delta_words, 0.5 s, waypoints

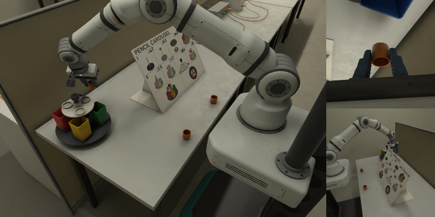R -316 583 828, 4 91 41, -99 0 10, 31. Base. Camera 703, 0 66 75, 100 1 0

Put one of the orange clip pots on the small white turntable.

R right 14 up 59 near 90 cw 17 close 5 B500500500
